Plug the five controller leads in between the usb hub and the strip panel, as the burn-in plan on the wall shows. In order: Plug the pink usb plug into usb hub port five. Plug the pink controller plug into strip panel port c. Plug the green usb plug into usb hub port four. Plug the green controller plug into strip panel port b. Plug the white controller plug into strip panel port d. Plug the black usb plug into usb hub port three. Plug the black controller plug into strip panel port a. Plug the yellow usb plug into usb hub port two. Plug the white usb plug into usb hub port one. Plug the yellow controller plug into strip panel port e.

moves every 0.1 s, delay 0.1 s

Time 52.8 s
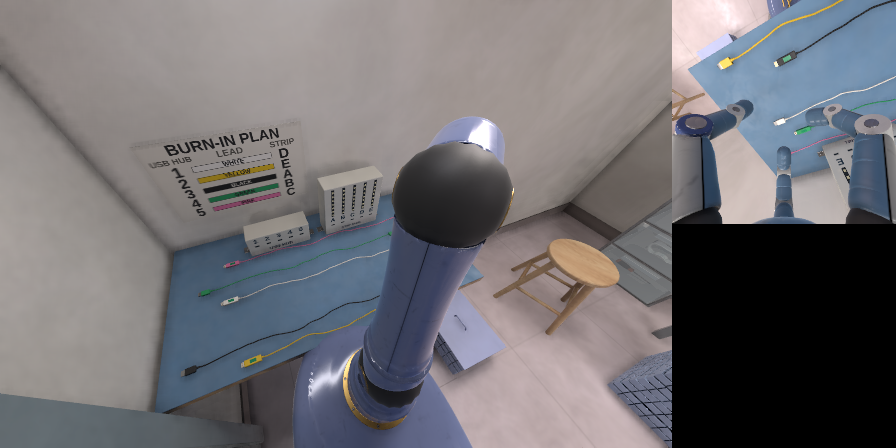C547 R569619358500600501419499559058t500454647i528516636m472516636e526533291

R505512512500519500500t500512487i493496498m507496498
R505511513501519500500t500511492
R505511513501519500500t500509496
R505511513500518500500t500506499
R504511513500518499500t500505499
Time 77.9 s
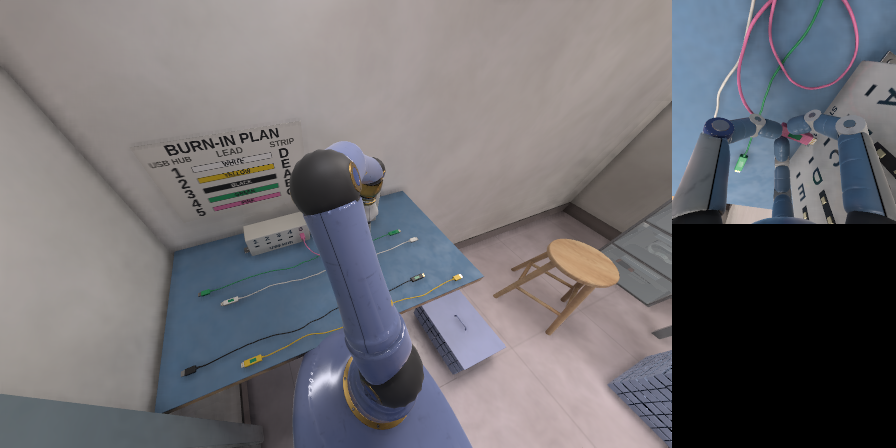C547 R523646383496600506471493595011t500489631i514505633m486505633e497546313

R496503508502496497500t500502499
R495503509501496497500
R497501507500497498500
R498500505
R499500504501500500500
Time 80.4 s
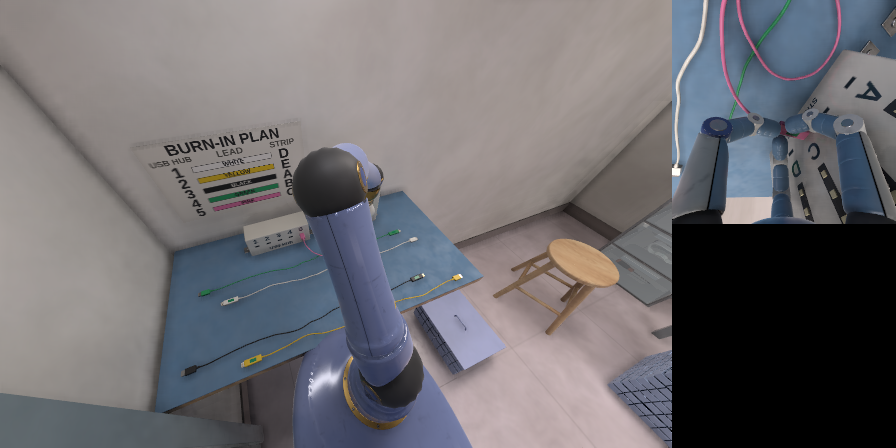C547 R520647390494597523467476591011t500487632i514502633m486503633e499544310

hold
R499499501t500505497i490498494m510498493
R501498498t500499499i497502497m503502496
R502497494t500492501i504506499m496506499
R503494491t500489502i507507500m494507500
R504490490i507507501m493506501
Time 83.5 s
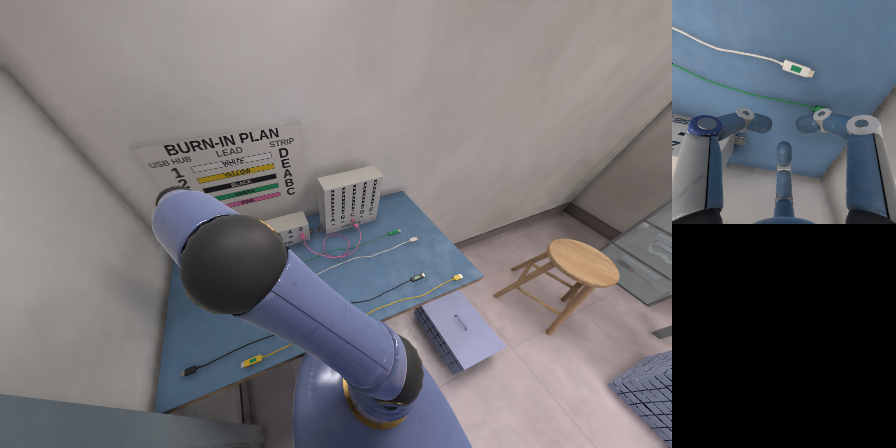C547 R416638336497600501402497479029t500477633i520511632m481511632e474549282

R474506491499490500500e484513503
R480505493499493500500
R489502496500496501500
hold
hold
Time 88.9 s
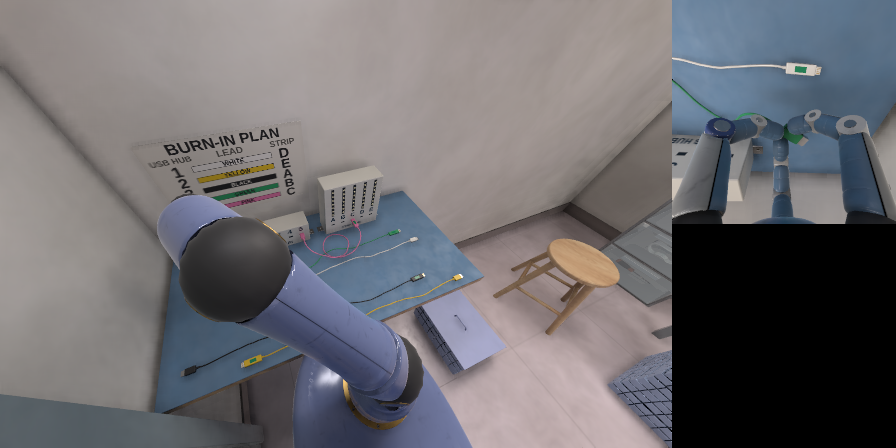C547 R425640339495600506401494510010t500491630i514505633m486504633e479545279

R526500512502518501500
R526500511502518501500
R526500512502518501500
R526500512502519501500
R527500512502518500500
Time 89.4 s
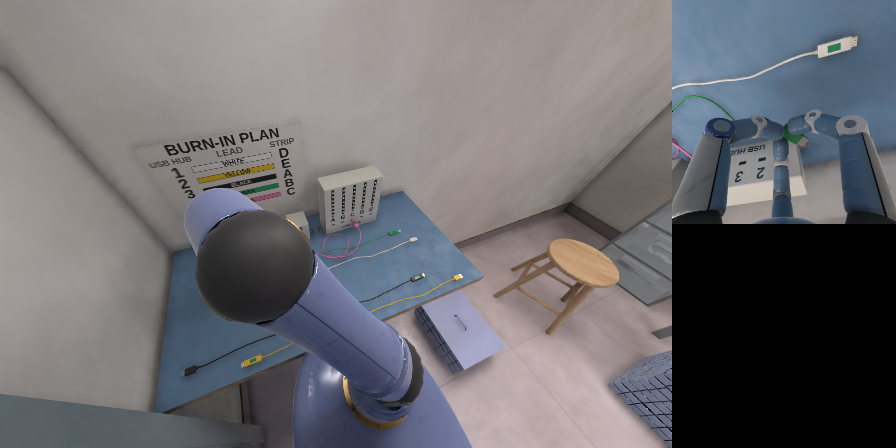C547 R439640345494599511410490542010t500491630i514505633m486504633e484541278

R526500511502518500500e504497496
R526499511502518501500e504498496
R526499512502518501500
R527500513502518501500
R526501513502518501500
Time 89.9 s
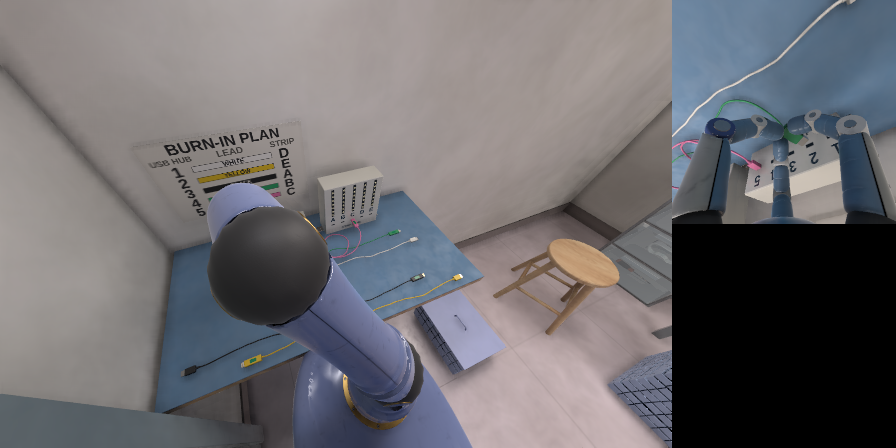C547 R454640351497599516429487569010t500491630i514505633m486504633e488540277

R525501513502518501500
R523503515502519501500
R520507517502518500500
R513512518502513500500
R505514518501507500500
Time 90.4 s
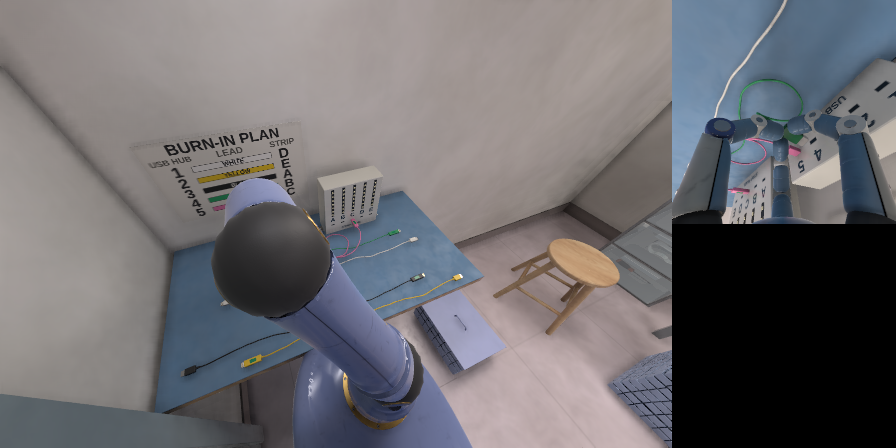C547 R466642359501598519457483589010t500491630i514505633m486504633e487540279

R500513515
R498510510500501500500
R498505505
hold
hold
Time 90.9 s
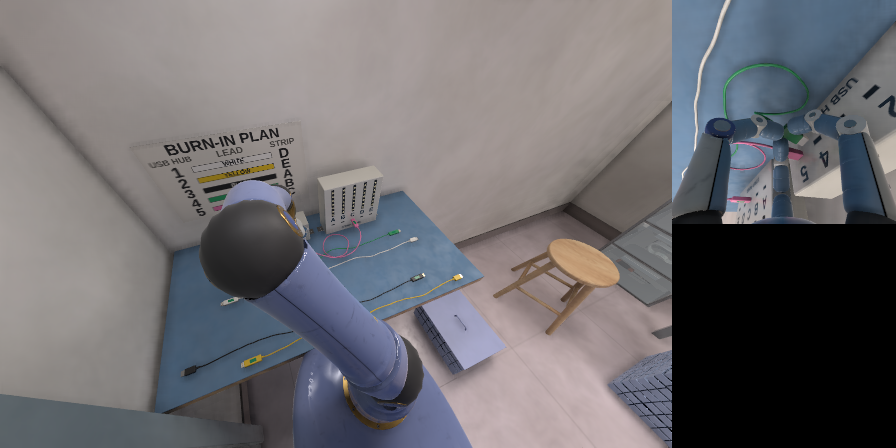C547 R467648366502598520463482591010t500491630i514505633m486504633e481545285

hold
R498502503502499500500
R496504507503499499500
R495504508503499499500
R496502507502499499500
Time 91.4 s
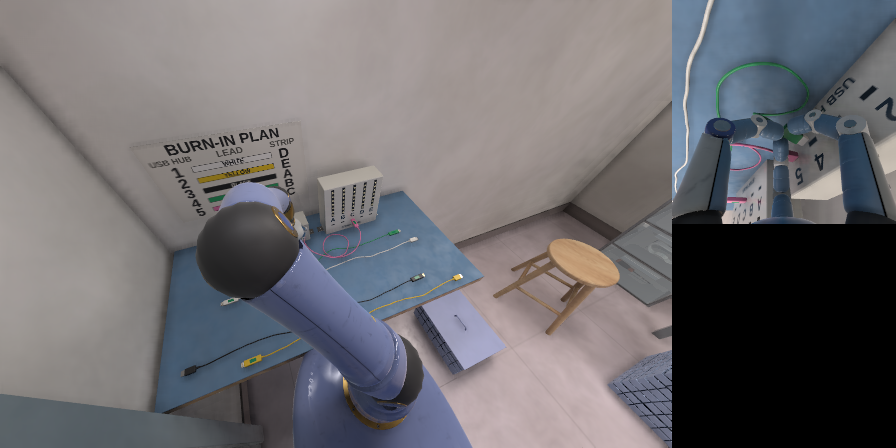C547 R466649368503597522462480590010t500491630i514505633m486504632e479545285

R498501505
R498501505501500500500
R499500503503500501500
R499499503505500503500
R500497502503500504500
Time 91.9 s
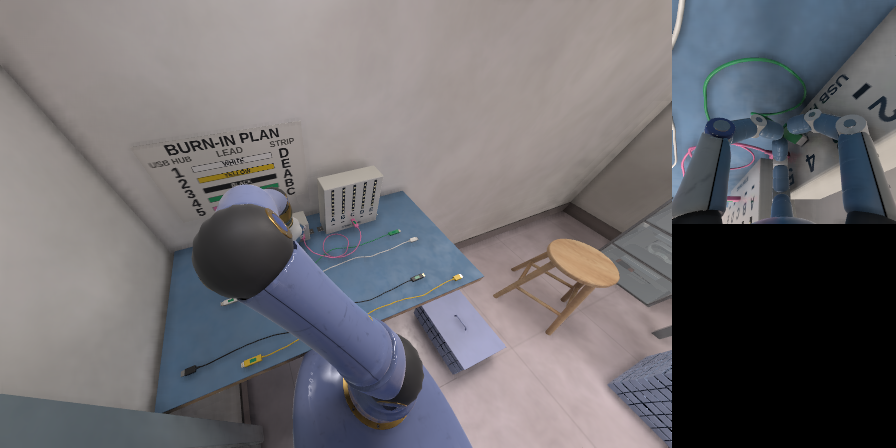C547 R465649370502596526461477589010t500490630i514504633m486503632e478547286

R500496503501500505500i490499495m509500496
R500496503499500506500
R499495503498499506500t500502499
R499495503498499506500
R499495503499500506500
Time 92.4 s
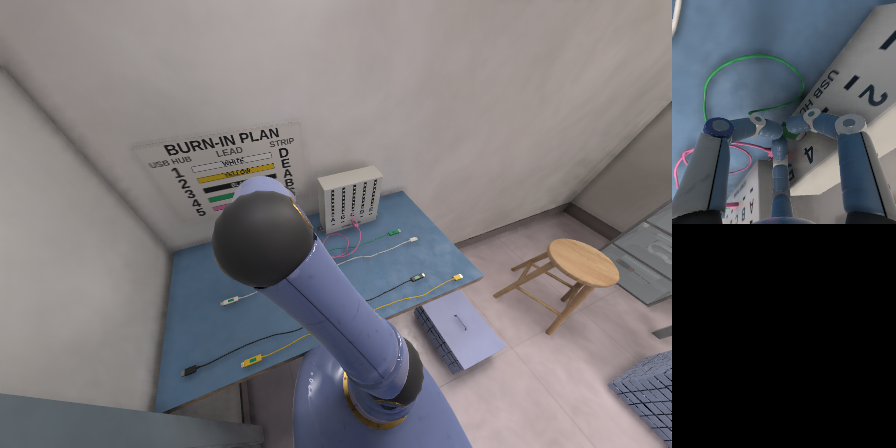C547 R465648371493596526463473589010t500489631i515503633m486502633e483543287

hold
hold
hold
hold
hold
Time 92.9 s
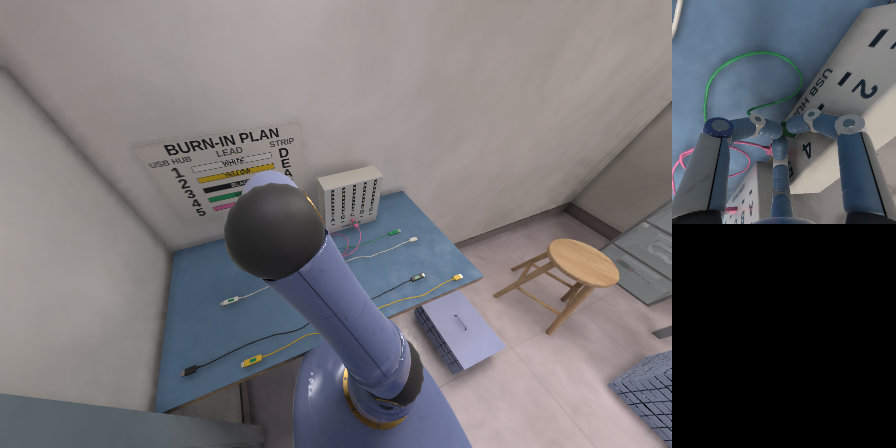C547 R465647371489596526464472589010t500489631i514503633m486503633e486542289

hold
hold
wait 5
R499499502503500501500t500504498i489498494m511499494
R498498503505500502500e502498495
R497498504507500503500i488498494
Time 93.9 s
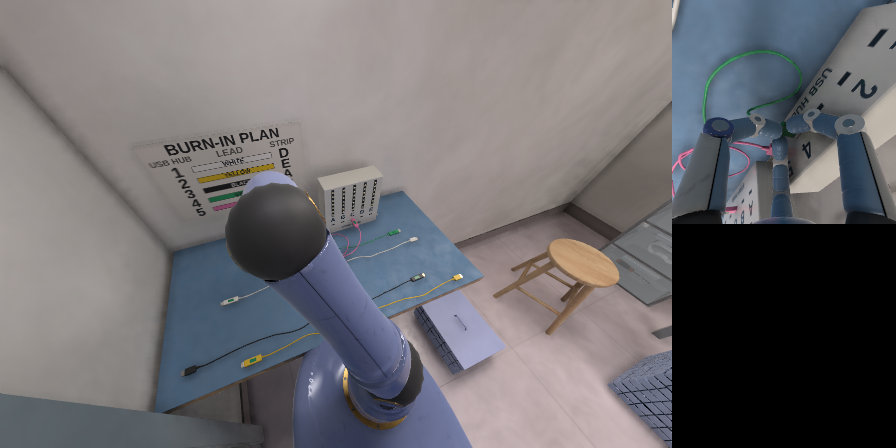C547 R465647371489595528465470589010t500489631i514503633m486503633e486542288

R497498505509500504500
R498498505508500504500i489499494
R498497506507500503500
R498498505506500502500
R499499502504500502500t500497503i502503502m498504503
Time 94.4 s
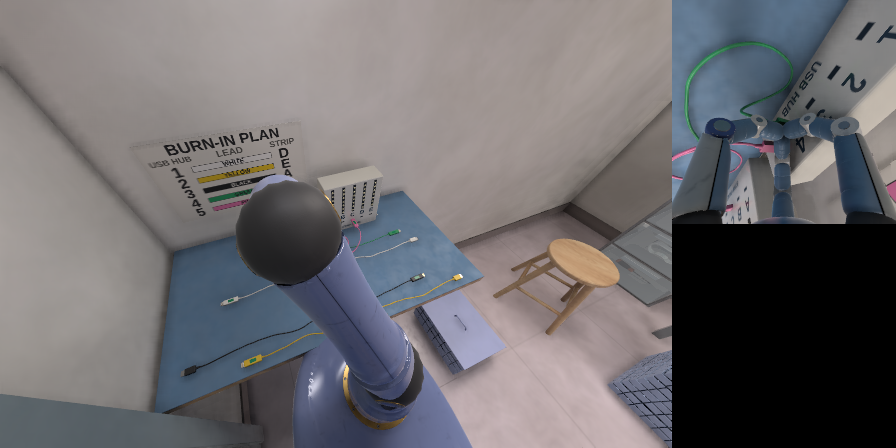C547 R464646373484590540467457584001t500491630i507503630m492502630e490540286

R498498502503499502500t500497503i504504503
R498498503503499501500m497505503
Ri503505503m497506503
Ri503506503m497507503
Rm497508503
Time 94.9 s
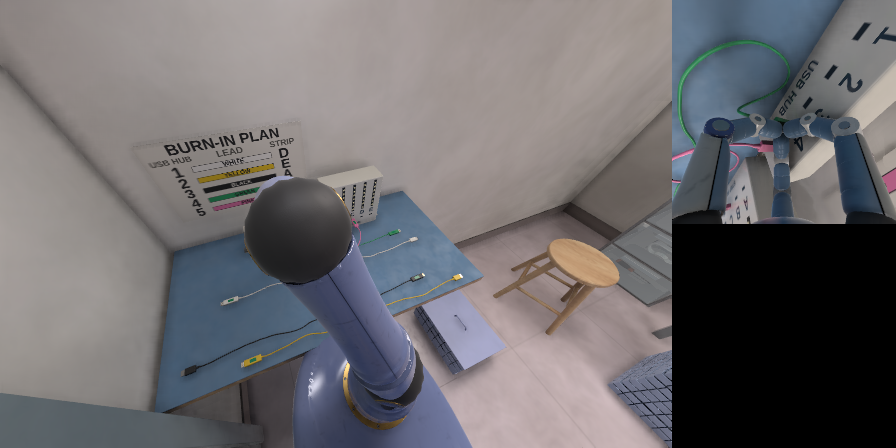C547 R463645374482588544467452581004t500489632i509503632m490502632e492538286

R499499503t500499501i503506503m497509503
R499499502i503506503m498509503
R501499499498501499500t500500501i503506503
R503499495495501498500i502506502m499509503
R503502495494501497500
R502504497494501497500i499500500
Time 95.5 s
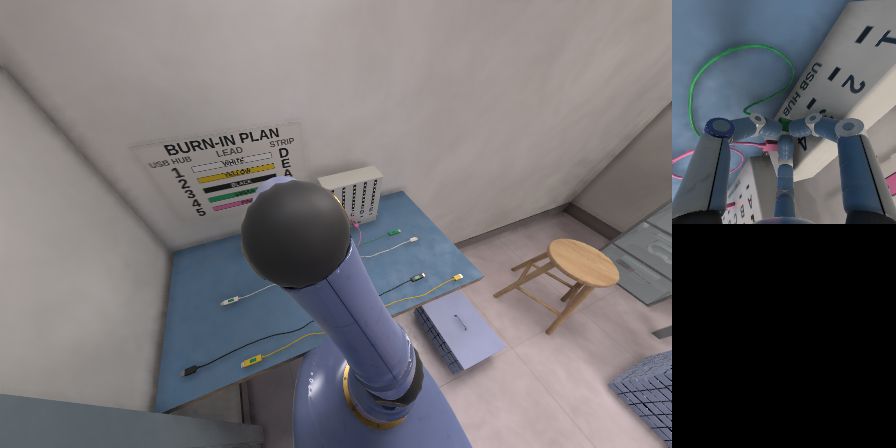C547 R464645372483590541467456584011t500489633i511509634m490510634e492538285

R500503500i498497498m500502500
R499501503i498496498m501499499
R498500504501500500500m502498499
R498499505m501497499
R498498504502500501500t500501499m501497499
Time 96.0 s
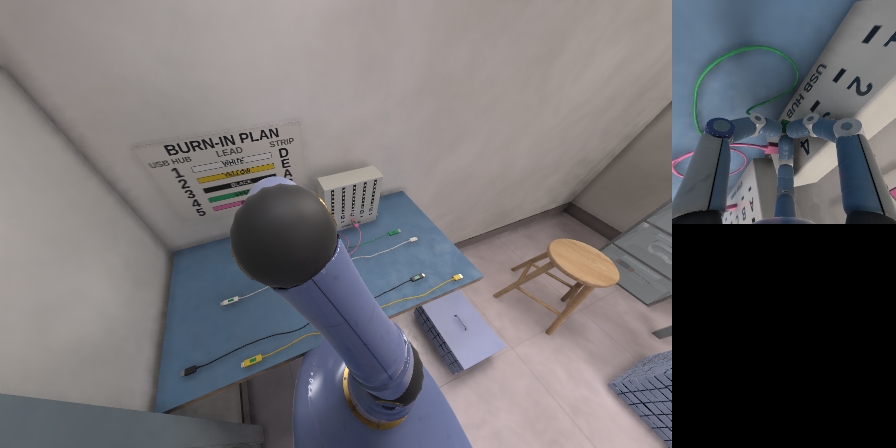C547 R464646372486591538467460585008t500488633i510506633m490508633e489540285

R499498504504499502500
R499497504505499502500
R498496504505500502500
R498497504t500505497
Rt500506497
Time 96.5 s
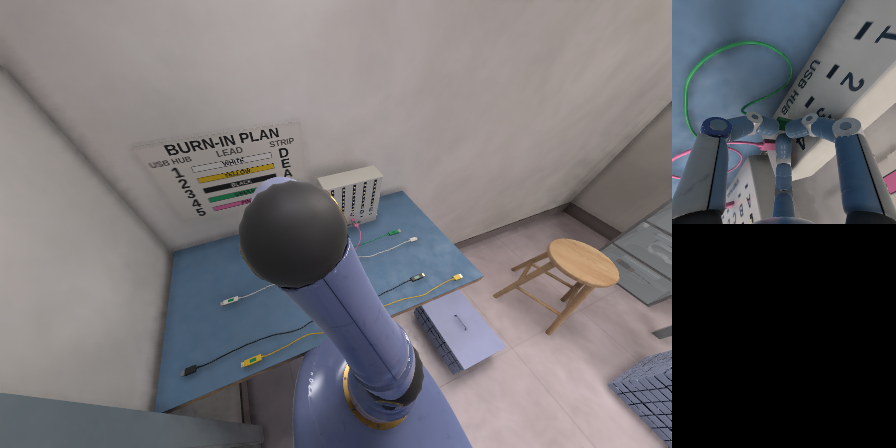C547 R464645373483588543468453582008t500485634i509505632m491505632e491539285

Rt500507496
Rt500507496
Rt500504496i503503501m496503501
R500499500t500498497i509507501m490507501
R501499497t500493497i513509500m486510500
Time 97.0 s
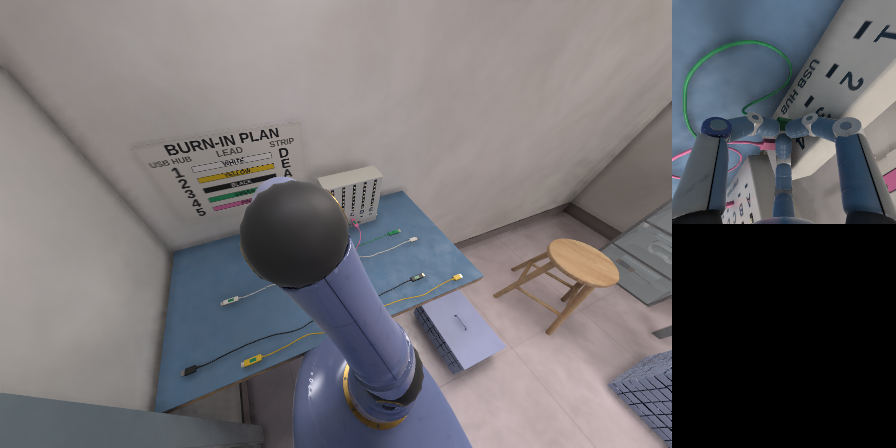C547 R464645373483588544468453582008t500487633i510505632m490505632e492539285

R502497494t500491500i513509500m487510500
R503495493t500494501i510507500m490508500
R504490490t500497502i504503501
R504486489i498499501m502499501
R506483488495500498500i496497501m505496501e506496484
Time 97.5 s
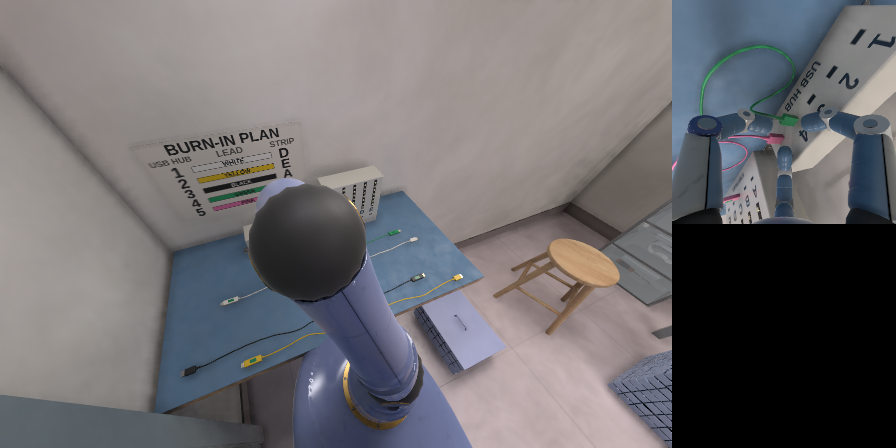C547 R466641369483588544468453582038t500478632i524515633m475516632e495537281

R508482489491500496500i496497500
R509481490489500495500
R509483492490501496500
R505489495493501497500
hold
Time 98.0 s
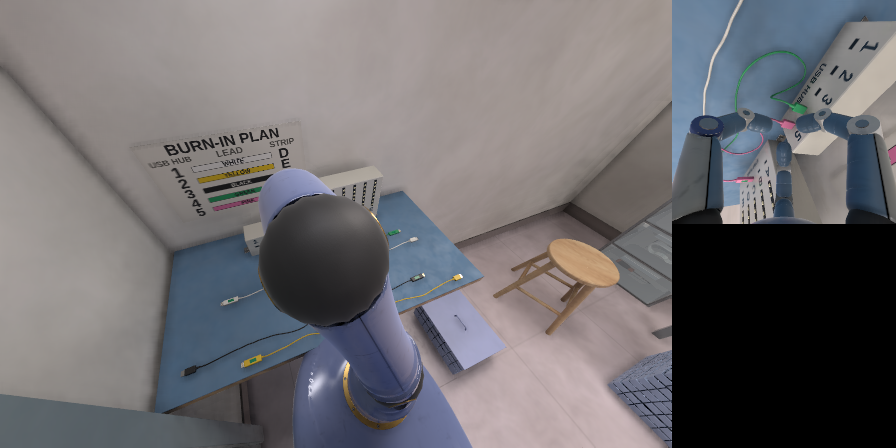C547 R470633363488594531466467588030t500477633i520512633m480512633e499535276

hold
hold
R513501499499507501500
R527502499498513501500
R536502501496517502500
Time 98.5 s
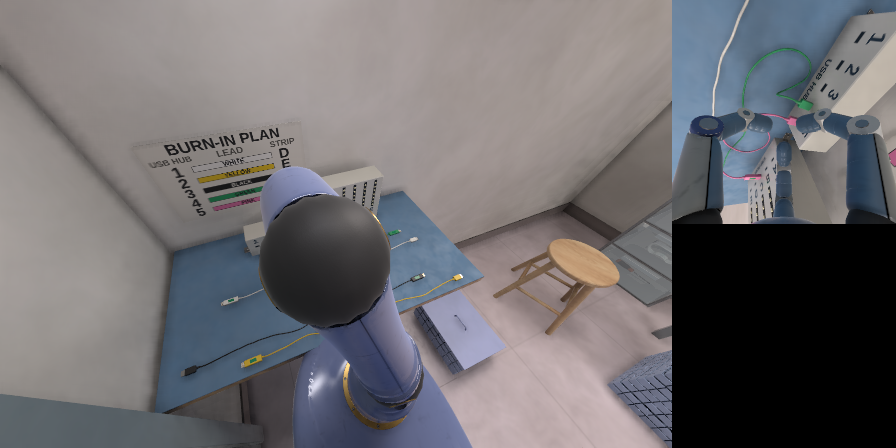C547 R474633363490595529472469591030t500477633i520512633m480512633e499535275

R537501503496518502500e500500502
R538501506496519501500e496501504
R538501508496519501500e494502509
R538501512496520501500e493503513
R537500513495520501500e492505516
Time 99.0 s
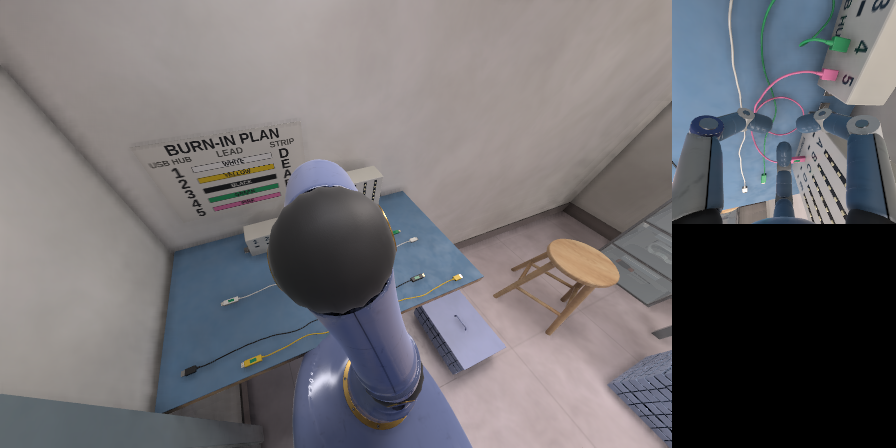C547 R494634365495597524506476597030t500477633i520512633m480512633e500535277

R536500513495519501500e490506519
R536501514496519501500e489506522
R537501514496519502500e490507524
R537500514496519502500
R537500514496519501500
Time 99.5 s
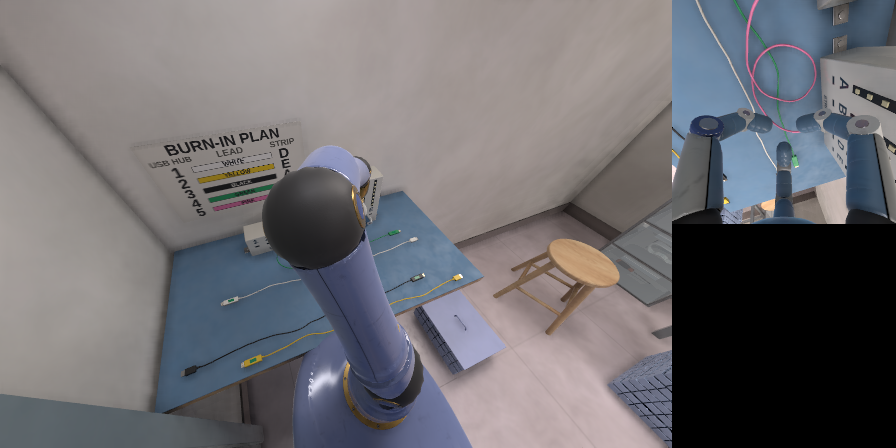C547 R514634372499599517540485590030t500477633i520512633m480512633e496538289

R536501514496519501500
R537502513497519501500
R537503513497519502500
R537505512496519502500
R537507512496519501500
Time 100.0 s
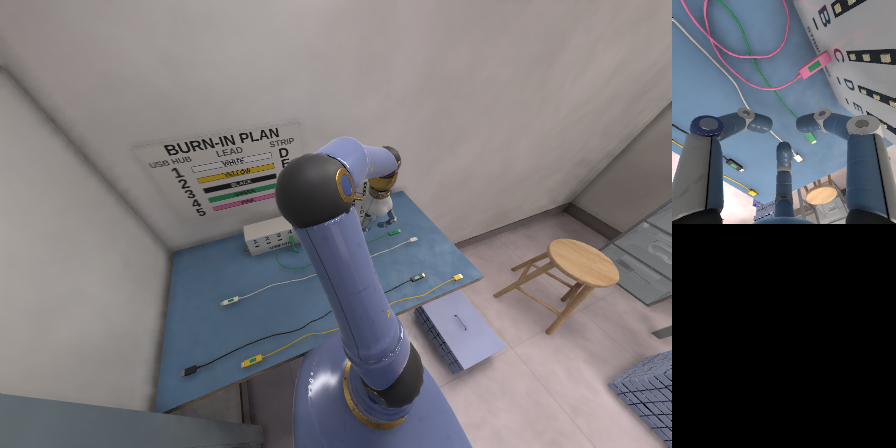C547 R534635379500600509570493571030t500477633i520512633m480512633e494544306

R536507511496518501500
R533508510497517501500e508518532
R528508508498515501500e508516527
R520507506498511501500
R511503503499506501500
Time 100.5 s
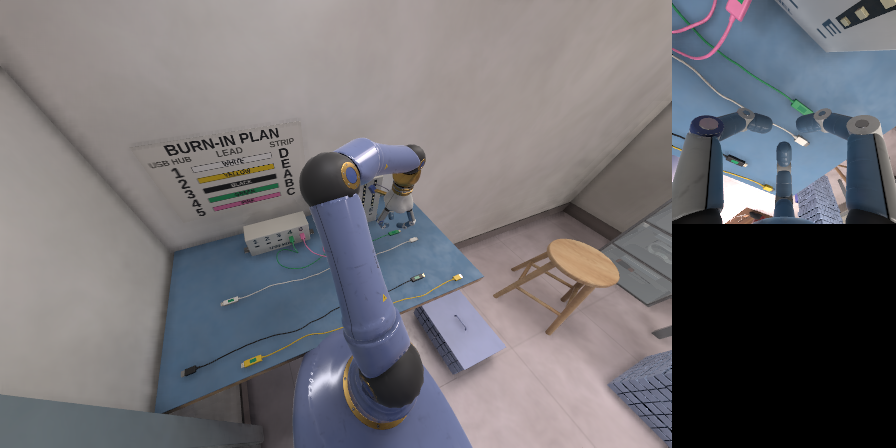C547 R551639384499600502588500547030t500477633i520512633m480512633e499553323

R504501501
hold
hold
R500509504501500500500t500500499i499499499m502499499
R500519507502500500500t500502499i496498498m504497498
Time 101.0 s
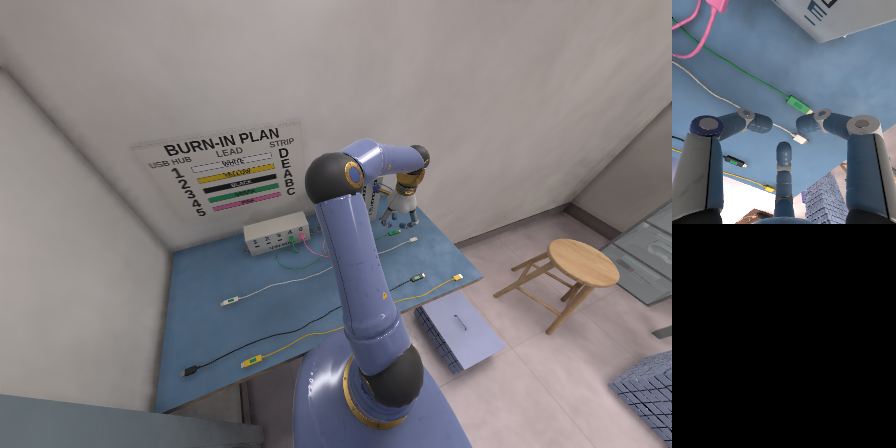C547 R553641385499600502590500544029t500477633i520511633m480512633e500555327

R500525508502500501500t500499500i499499500m501499500
R500526506503500501500t500502499i497498498m503498498
R501524504t500501501i500500501m499501501
R500520502t500501500i498499500m502499500
R500515500t500500501i501501501m499501501
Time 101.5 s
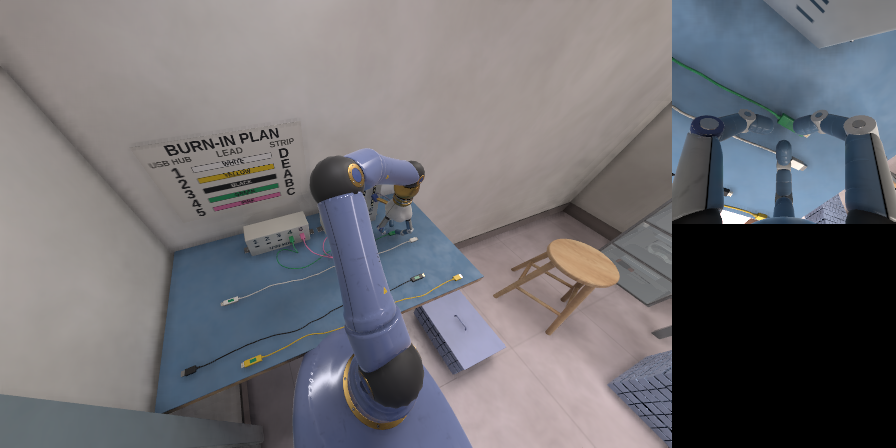C547 R553653388498600505590500544024t500479632i517510632m483510632e501559331

R500510500t500502500i498499500m502499500
R499505500t500505500i496498500m504498500
Rt500505500
R499499499t500504500i496498500m504498500
R499499499t500504500i500500501m500500501
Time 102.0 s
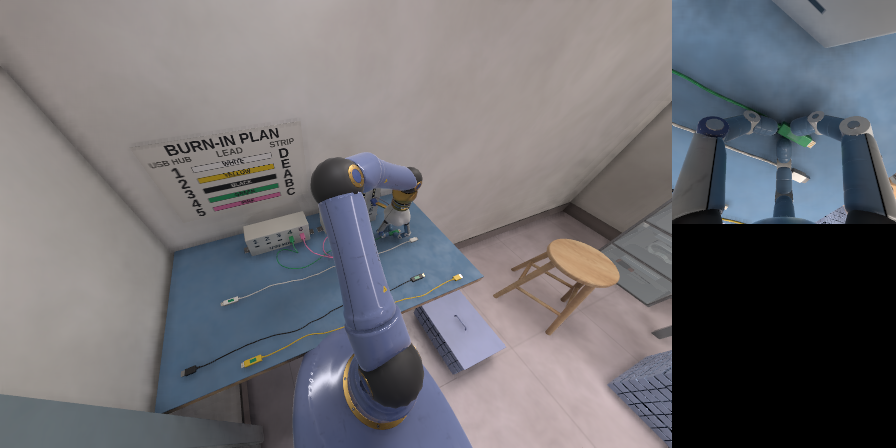C547 R553657388498600505590500544017t500484632i514508632m486508632e502561333

Rt500504500
R498500500t500500499i497499498m503499498e496503501
Rt500500498i495497496m506497496
R499500499t500501497i493496495m507496495
R500500499i493497496
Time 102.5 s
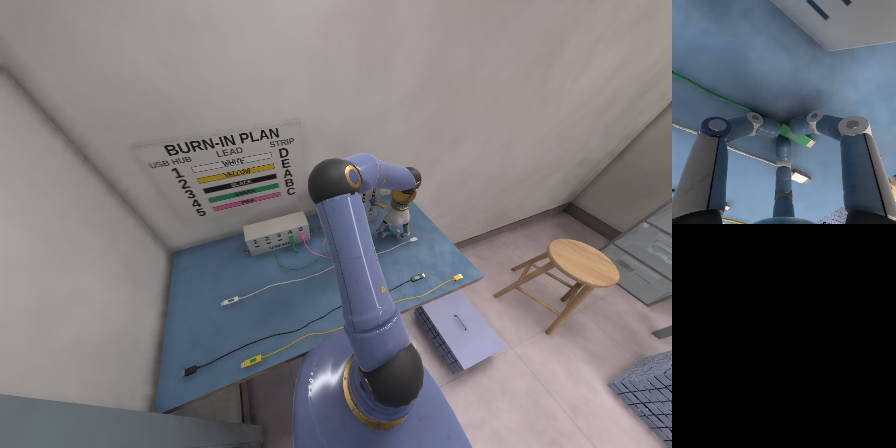C547 R552657388498600505590500544014t500487631i514507632m486507633e500561333

R499499499t500502499
R499498500
R500496500
R500493500
R500491500
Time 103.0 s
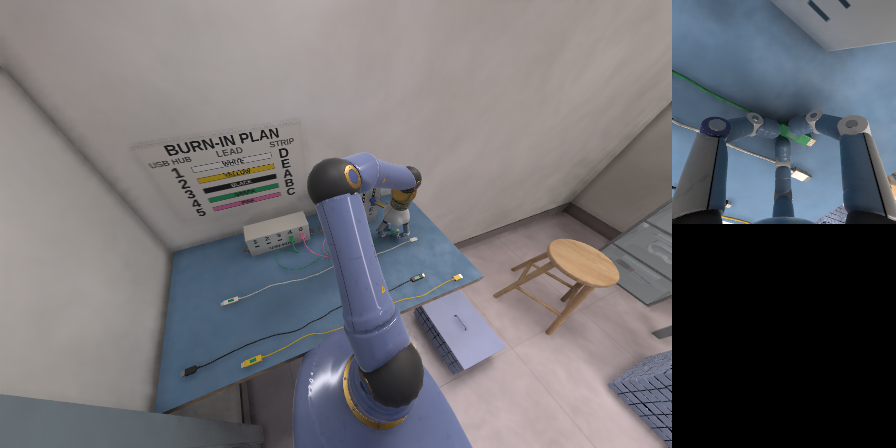C547 R552656388498600505590500544013t500487631i514506632m486506632e500561332

R500488500
R500487500
R500491500
hold
hold
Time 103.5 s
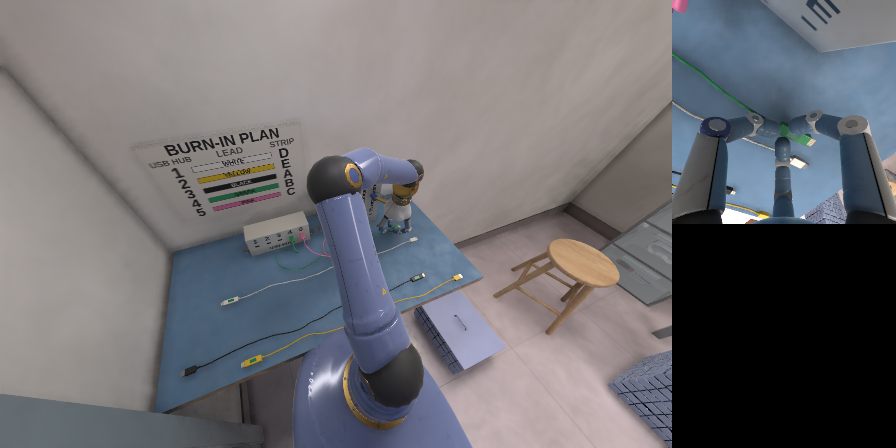C547 R552651388498600505590500544013t500487631i514506632m486506632e500558330

hold
R498492497500497500500
R495484493500492499500
R492482491500486499500
R491484492500483499500
R489486492501481499500
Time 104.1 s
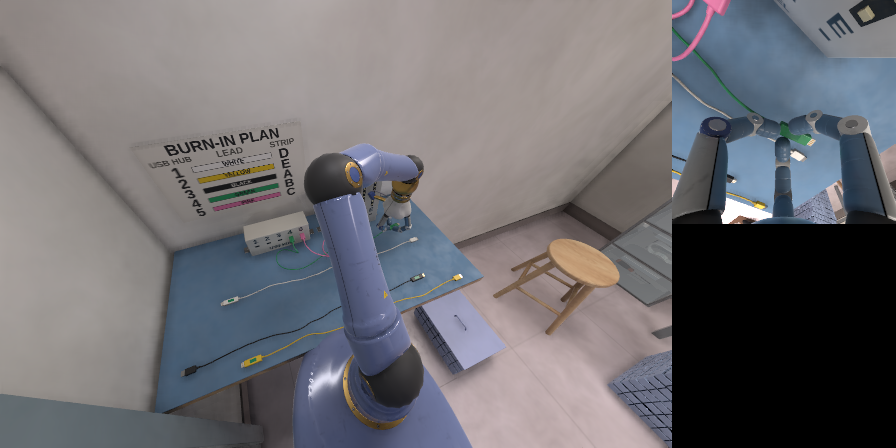C547 R550646385498600505584499554013t500487631i514506632m486506632e500554325

R486487492501480499500m507498496
R484490492500481499500i492499496e496490483
R483493493500481498500
R482496494500481498500
R481497494501481499500
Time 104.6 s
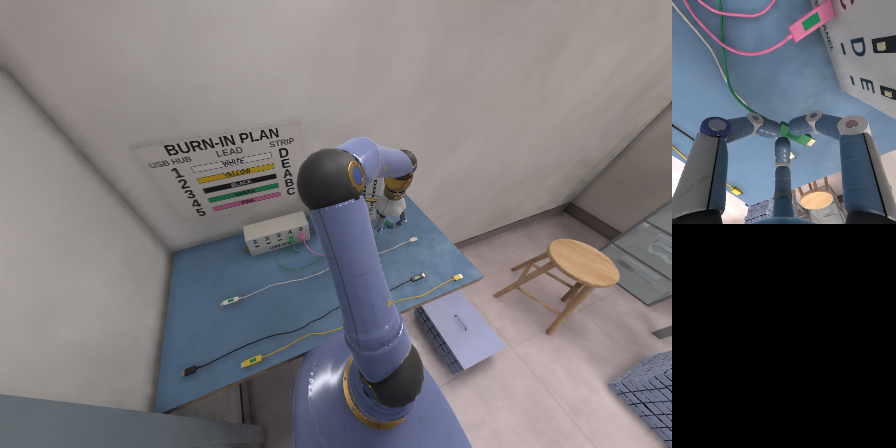C547 R542640381499600506560496580013t500487631i514506632m486506632e499547315

R481498495501481499500
R481499494500480499500
R481500495500481499500
R480500495500481499500
R480500495501481499500
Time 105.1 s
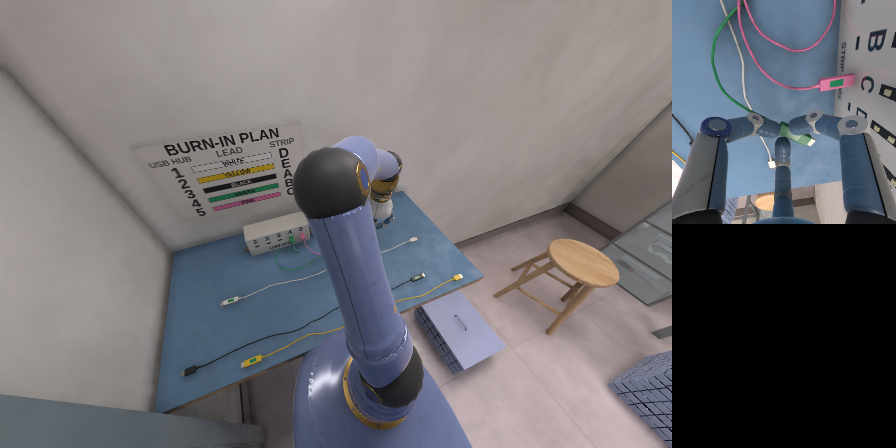C547 R532639378499600507528493596013t500487631i514506632m486506632e499543307

R481500495501481499500e500495488
R481501496501481499500e499496491
R480502497500481499500e499497493
R481505499500481499500
R483507503501481499500
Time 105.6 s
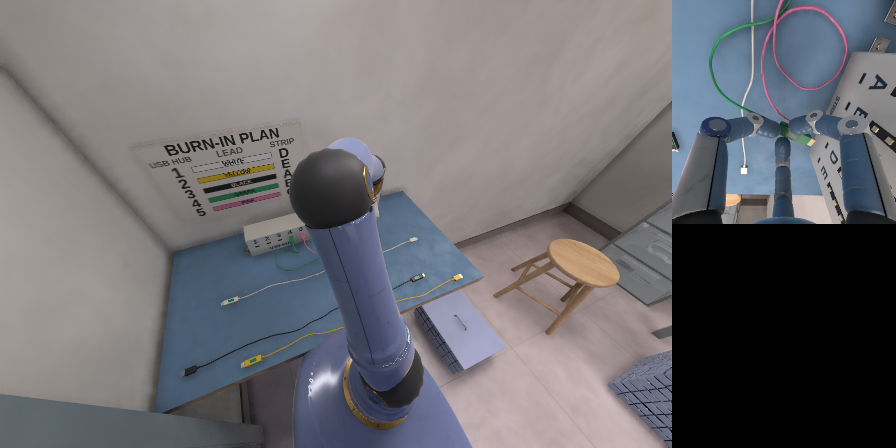C547 R521640376499600508492492599013t500487631i514506632m486506632e500540302

R485510507501482499500
R488512509501485499500
R492512510500491500500
R496509509
R498505506
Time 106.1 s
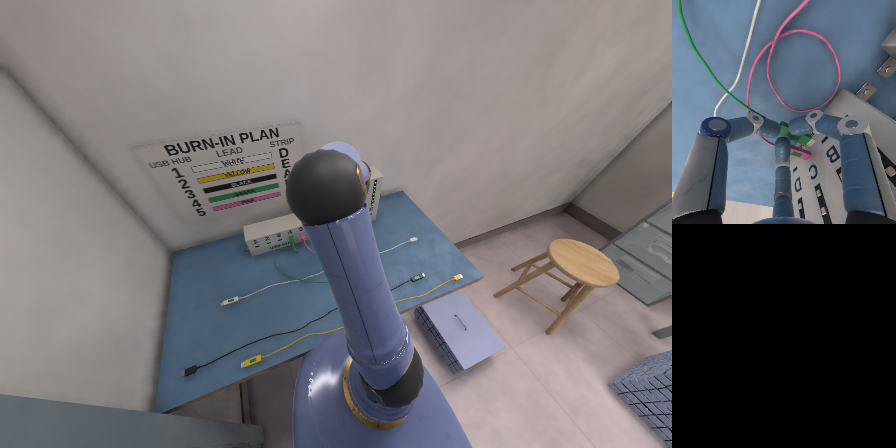C547 R514645380499600509464492593013t500487631i514506632m486506632e498542306

hold
R500500500501500500500
hold
hold
R498502503500499501500m508499496
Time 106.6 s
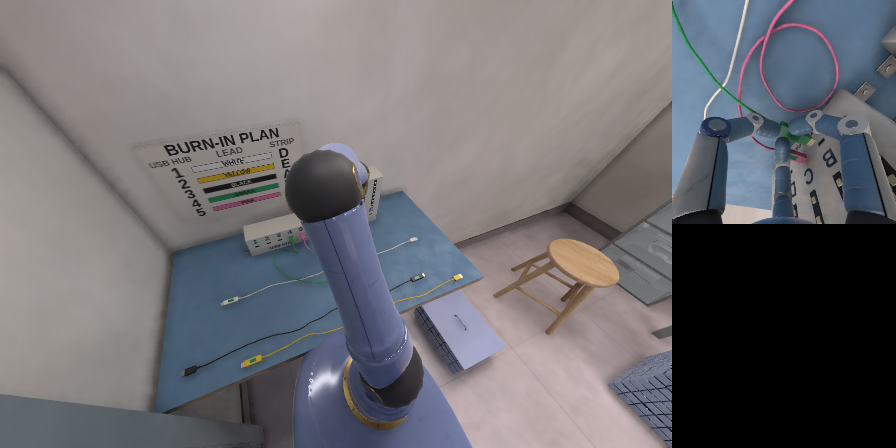C547 R514647381498600509464491593013t500487631i514506632m486506632e497543307

R497503505
R497503506499499501500t500501500i492499495
R498501506
R498500505
R499500504501500500500
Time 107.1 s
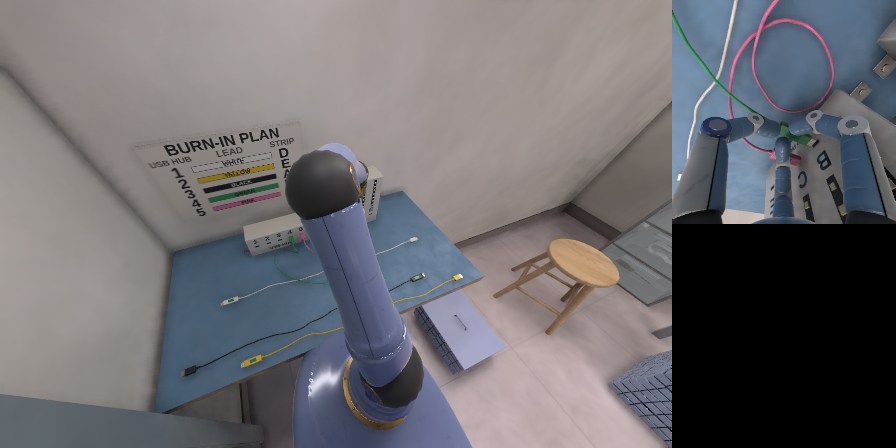C547 R512648384497600508463491592013t500487631i514506632m486507633e497545310

R499500502503500501500
R499499502505500502500t500501499i492499496
R499498502506500503500
R500498502505500504500t500503499i492498497m508497496
R500498502504500503500
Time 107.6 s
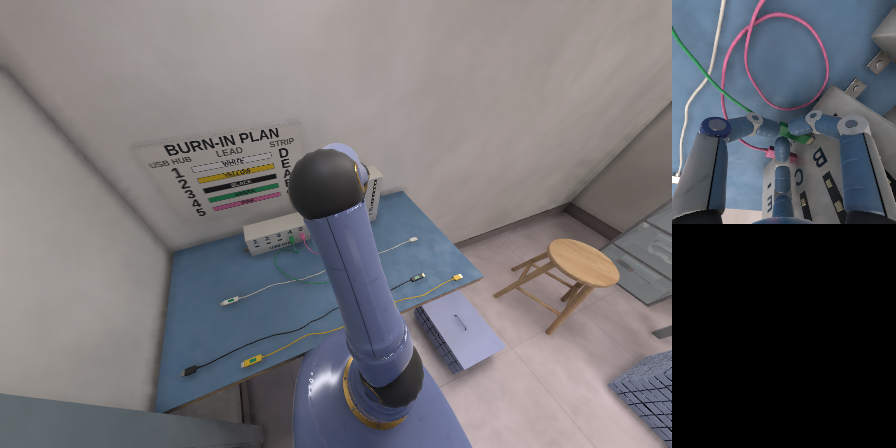C547 R512648385495599514463485592013t500486631i514506632m486506633e498544308

R499498502503500503500i492498496
R499497502t500504498m508498495
R500498502501500502500
hold
R499499502
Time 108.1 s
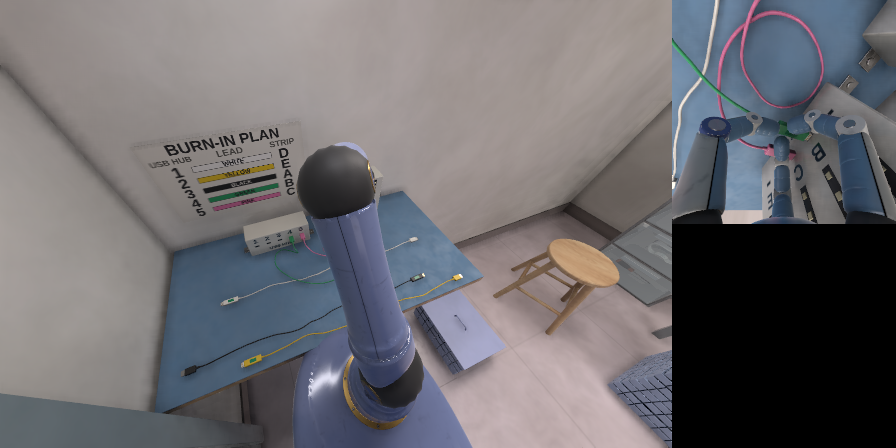C547 R512647385490598518464480591013t500486632i514505633m486505633e501542307

hold
hold
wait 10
R499499503501500501500t500508496i488496492m513496492
R498499503502500501500t500512493i482493487m518493487
R497499504t500512492i482493486m518493486
